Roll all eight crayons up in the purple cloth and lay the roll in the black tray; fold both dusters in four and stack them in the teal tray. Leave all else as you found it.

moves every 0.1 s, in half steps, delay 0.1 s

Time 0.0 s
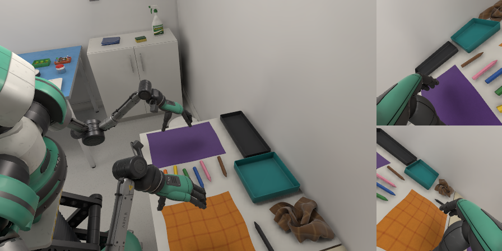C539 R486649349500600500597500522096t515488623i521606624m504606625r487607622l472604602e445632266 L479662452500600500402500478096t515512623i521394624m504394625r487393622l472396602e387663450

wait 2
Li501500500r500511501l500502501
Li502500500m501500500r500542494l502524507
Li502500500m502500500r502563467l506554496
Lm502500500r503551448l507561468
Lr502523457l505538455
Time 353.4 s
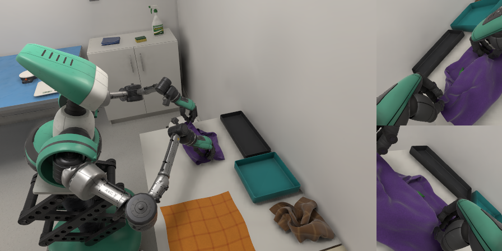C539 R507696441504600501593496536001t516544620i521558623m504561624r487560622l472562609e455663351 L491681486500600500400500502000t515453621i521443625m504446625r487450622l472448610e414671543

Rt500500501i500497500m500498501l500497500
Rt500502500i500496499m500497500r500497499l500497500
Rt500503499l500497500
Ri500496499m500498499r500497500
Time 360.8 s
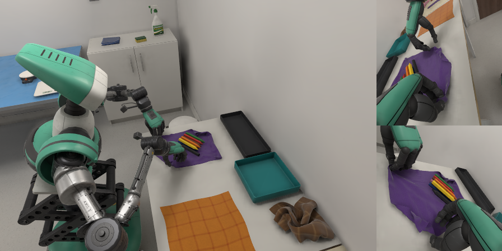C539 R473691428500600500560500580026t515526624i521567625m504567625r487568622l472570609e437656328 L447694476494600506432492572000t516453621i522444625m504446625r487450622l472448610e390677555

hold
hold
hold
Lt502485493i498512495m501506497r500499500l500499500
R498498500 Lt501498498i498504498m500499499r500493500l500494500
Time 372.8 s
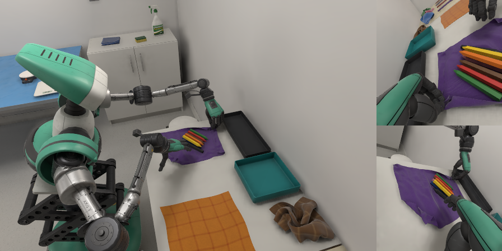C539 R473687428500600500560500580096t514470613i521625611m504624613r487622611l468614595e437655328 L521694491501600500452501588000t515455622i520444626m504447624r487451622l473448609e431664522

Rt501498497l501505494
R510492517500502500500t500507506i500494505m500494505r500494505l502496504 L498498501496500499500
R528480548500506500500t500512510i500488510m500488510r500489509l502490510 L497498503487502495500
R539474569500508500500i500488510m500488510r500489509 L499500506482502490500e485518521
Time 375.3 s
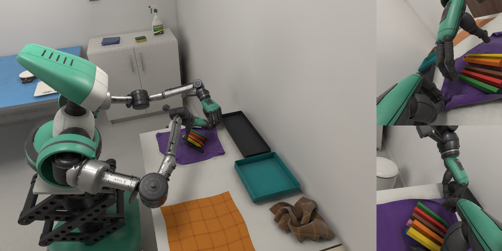C539 R498690468500600500568500574096t515479618i521614619m504615620r487616616l472612596e462662370 L521693492515594469459535585000t515455622i520444626m504447624r487451622l473448609e425673528

R499520498t500502501r500497502l500498502
R499516498t501500500i500499501m500498501e497500495
R498512500i500499500m500499500r500498501
R500510500t500506502i500496502m500497501
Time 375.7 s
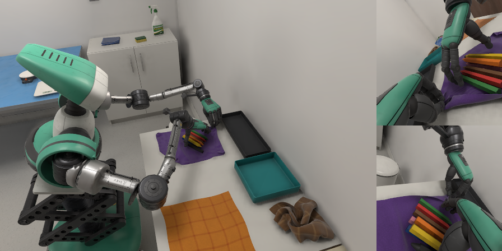C539 R498693468500600500568500574096t515481619i521613620m504614621r487614618l472611598e462663369 L521693492515594469459535585000t515455622i520444626m504447624r487451622l473448609e425673528

R500512500t500502500i500499500m500501500
Rt500506502i500498501m500499500
Rt500509503i500496502m500498501
Rt500497500i500501500m500499501r500498501l500496503
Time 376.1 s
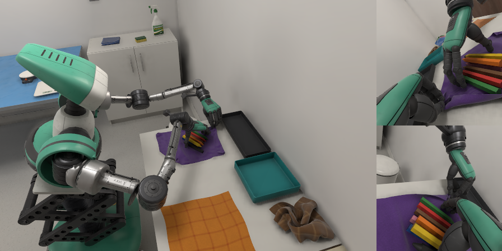C539 R498696468500600500568500574096t515485620i521611621m504613621r487613618l472610599e461664369 L521693492515594469459535585000t515455622i520444626m504447624r487451622l473448609e425673528

Rt500499501i500499502m500497503r500495503
Ri500498502m500497503
Ri500499500m500499500
Rt500506502i500496501m500498500
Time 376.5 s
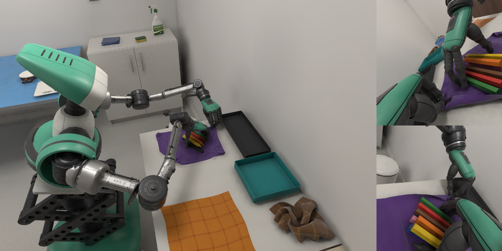C539 R498695468500600500568500574096t515486622i521609623m504609624r487608621l472606601e461664369 L521693492515594469459535585000t515455622i520444626m504447624r487451622l473448609e425673528

Rt500501501i500499501m500498501
Rt500504501i500497502m500498501
Rt500508502i500495502m500497501
Rt500500501i500498501m500498501r500497500l500497502
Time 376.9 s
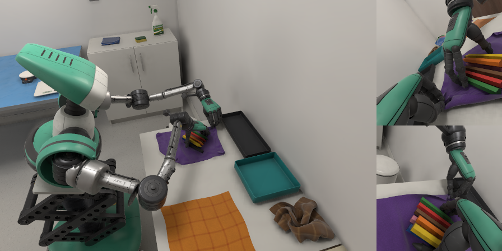C539 R498695468500600500568500574096t515490623i521606624m504608624r487608621l472606601e461664369 L521693492515594469459535585000t515455622i520444626m504447624r487451622l473448609e425673528

Rt500498500i500499501m500497501
Rl500498501
hold
Rt500501500i500497501m500498500r500497500l500498501
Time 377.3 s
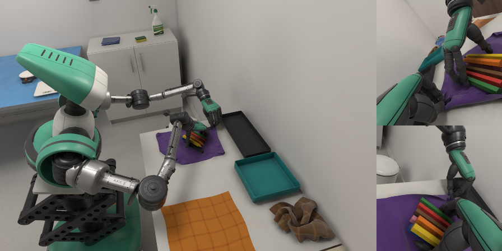C539 R498695468500600500568500574096t515489623i521604625m504604625r488605621l472602604e461664369 L521693492515594469459535585000t515455622i520444626m504447624r487451622l473448609e425673528

Rt500502500i500496501m500499500
Rt500508502i500494501m500497500
Rt500502501i500499500m500498500
Rt500503500m500498500r500497500l499500500
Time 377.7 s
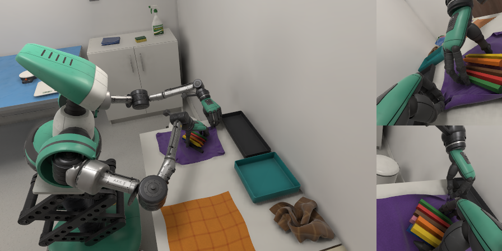C539 R498695468500600500568500574092t515493624i521599626m504602625r488602621l473599605e461664369 L521693492515594469459535585000t515455622i520444626m504447624r487451622l473448609e425673528

Rt500502500i500499500m499500500r500494500l500498501
Rt500507501i500496501m500499500
Rt500507501i500495501m500498500r500496500
Rt500508501i500495501l500499500
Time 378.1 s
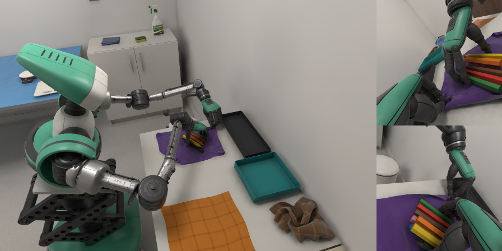C539 R498695468500600500568500574089t515496625i521599626m504601625r488597621l473597606e461664369 L521693492515594469459535585000t515455622i520444626m504447624r487451622l473448609e425673528

Rt500506501m500498500
Rt500498500i500500499r500502500l499503499
Rt500497499
Rr500503501l499505498
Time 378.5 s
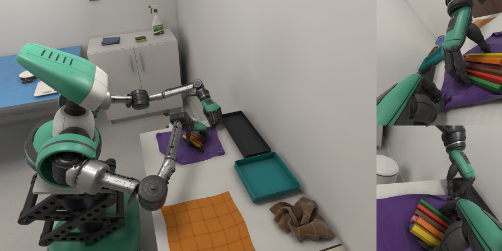C539 R498695468500600500568500574088t515496625i521599625m504599625r488597621l473595607e461664369 L521693492515594469459535585000t515455622i520444626m504447624r487451622l473448609e425673528

hold
hold
Rt500503501i500497501m500497500r500497500l500499501
Rt500506501i500496501m500499500
Rt500510501i500494501m500498500r500495500l500497501
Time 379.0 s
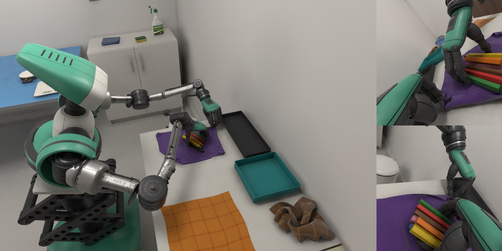C539 R498695468500600500568500574088t515495624i521598625m504598625r488599622l472598606e461664369 L521693492515594469459535585000t515455622i520444626m504447624r487451622l473448609e425673528

Rt500510501i500494501r500495500l500496502
Rt500510501i500494501m500498500
Rt500510501i500493501m500497500r500499500
Rt500508501i500495501m500498500
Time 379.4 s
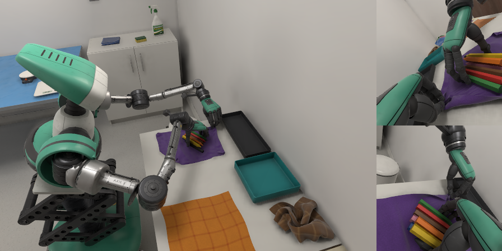C539 R498695468500600500568500574084t515498624i521597625m504598625r488595622l472594607e461664369 L521693492515594469459535585000t515455622i520444626m504447624r487451622l473448609e425673528

hold
Rm500499500
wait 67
Rt499507501
hold
hold
Rt500508501
hold
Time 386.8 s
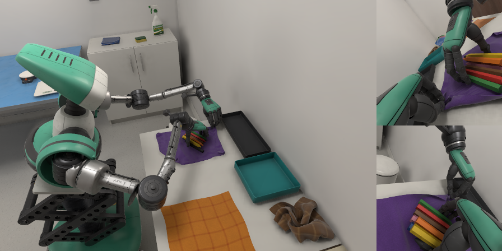C539 R498695468500600500568500574084t515498625i521597625m504598625r488595622l472593608e461664369 L521693492515594469459535585000t515455622i520444626m504447624r487451622l473448609e425673528

hold
hold
hold
hold
Rt501508501
hold
hold
hold
hold
hold
hold
hold
hold
hold
hold
hold
hold
hold
hold
hold
hold
hold
hold
Rt500507501
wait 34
Rt499507501
hold
hold
Rt500507501
hold
hold
hold
hold
hold
hold
hold
Rt501507501
hold
hold
hold
hold
hold
hold
hold
Rt500507500
hold
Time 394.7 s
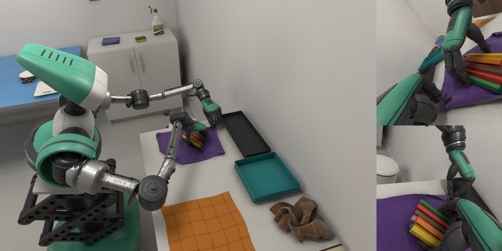C539 R498695468500600500568500574084t516498625i521597625m504598625r488595622l472593608e461664369 L521693492515594469459535585000t515455622i520444626m504447624r487451622l473448609e425673528

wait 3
Rt499507501
hold
hold
Rt500507501
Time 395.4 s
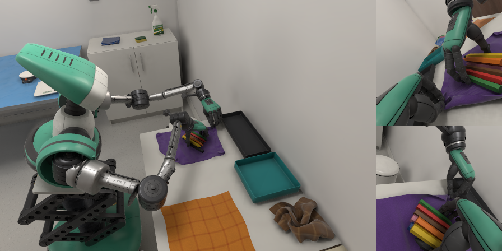C539 R498695468500600500568500574084t515498624i521597625m504598625r488595622l472593608e461664368 L521693492515594469459535585000t515455622i520444626m504447624r487451622l473448609e425673528

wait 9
Rt501507501
hold
hold
Rt500507501
hold
hold
hold
hold
hold
hold
Rm500498501
hold
Rt499507501
Rm500498500
hold
Rt500507501
hold
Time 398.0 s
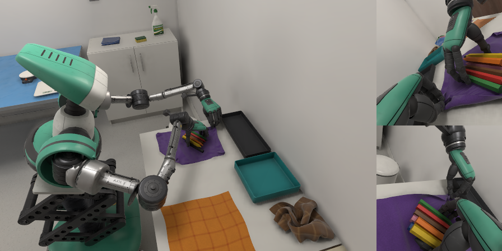C539 R498695468500600500568500574084t515498625i521597626m504597626r488595622l472593608e461664369 L521693492515594469459535585000t515455622i520444626m504447624r487451622l473448609e425673528

hold
hold
Ri500495500
hold
hold
Rm500499500
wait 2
Rt501507501
Rm500498500
hold
Rt500507501
